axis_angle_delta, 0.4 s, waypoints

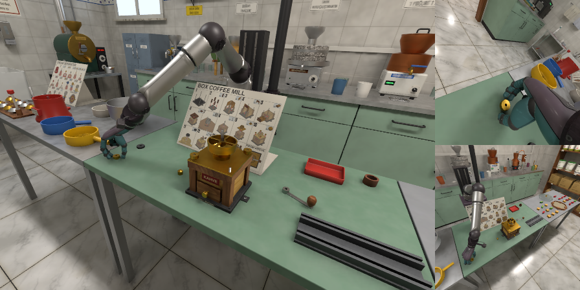R 677 -218 16, 0 0 -100, 49 -87 0, 36, tips 15 21 125, 24 73 125, 6 73 125, -10 40 66, -21 39 59. Base. Camera 1068 461 419, -78 -44 -45, -51 86 4

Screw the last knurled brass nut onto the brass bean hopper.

position: 0.0 0.0 0.0; gripper: 2.7; thumb: 0.0 0.5 0.0; index: 0.0 -0.4 0.0; middle: 0.0 -0.5 0.0; ring: 0.0 0.0 0.0; little: 0.0 0.1 -0.1
base: 0.0 -0.1 0.0
